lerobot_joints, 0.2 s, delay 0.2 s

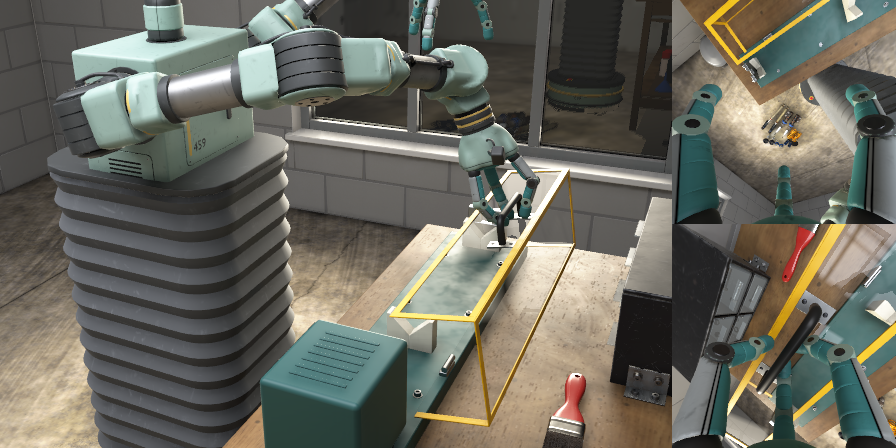R joints 107 -3 -111 71 -113 81 52, 623 74 1144, 41 0 -91, -91 0 -41, 21, tips 0 -22 146, 14 9 145, -15 8 145. L joints 140 45 -108 93 -105 135 -93, 430 278 1382, 0 0 -100, 0 -100 0, 142, tips 0 82 147, 71 -41 147, -71 -41 147. Torso joints 493. Camera 890 -1080 1650, -41 81 -41, 90 44 -2
{"right_j1.pos": 107.4, "right_j2.pos": -3.0, "right_j3.pos": -110.9, "right_j4.pos": 70.9, "right_j5.pos": -113.3, "right_j6.pos": 80.9, "right_j7.pos": 52.3, "right_grip.pos": 15, "right_thumb_x.pos": 0.0, "right_thumb_y.pos": -21.5, "right_thumb_z.pos": 145.7, "right_index_x.pos": 14.5, "right_index_y.pos": 8.7, "right_index_z.pos": 145.0, "right_middle_x.pos": -14.8, "right_middle_y.pos": 8.4, "right_middle_z.pos": 145.4, "left_j1.pos": 139.6, "left_j2.pos": 44.6, "left_j3.pos": -108.0, "left_j4.pos": 92.6, "left_j5.pos": -105.2, "left_j6.pos": 135.3, "left_j7.pos": -92.9, "left_grip.pos": 100, "left_thumb_x.pos": 0.0, "left_thumb_y.pos": 82.0, "left_thumb_z.pos": 146.6, "left_index_x.pos": 71.1, "left_index_y.pos": -41.1, "left_index_z.pos": 146.5, "left_middle_x.pos": -71.1, "left_middle_y.pos": -41.0, "left_middle_z.pos": 146.5, "t1.pos": 493.2}

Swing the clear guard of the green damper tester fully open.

{"right_j1.pos": 109.2, "right_j2.pos": -2.3, "right_j3.pos": -110.3, "right_j4.pos": 73.7, "right_j5.pos": -112.9, "right_j6.pos": 82.1, "right_j7.pos": 53.4, "right_grip.pos": 47, "right_thumb_x.pos": 0.0, "right_thumb_y.pos": -41.7, "right_thumb_z.pos": 146.8, "right_index_x.pos": 36.0, "right_index_y.pos": 20.8, "right_index_z.pos": 146.6, "right_middle_x.pos": -36.5, "right_middle_y.pos": 21.0, "right_middle_z.pos": 146.7, "left_j1.pos": 139.7, "left_j2.pos": 44.7, "left_j3.pos": -107.9, "left_j4.pos": 92.8, "left_j5.pos": -105.2, "left_j6.pos": 135.3, "left_j7.pos": -92.9, "left_grip.pos": 100, "left_thumb_x.pos": 0.0, "left_thumb_y.pos": 82.0, "left_thumb_z.pos": 146.6, "left_index_x.pos": 71.1, "left_index_y.pos": -41.1, "left_index_z.pos": 146.5, "left_middle_x.pos": -71.1, "left_middle_y.pos": -41.0, "left_middle_z.pos": 146.5, "t1.pos": 493.2}
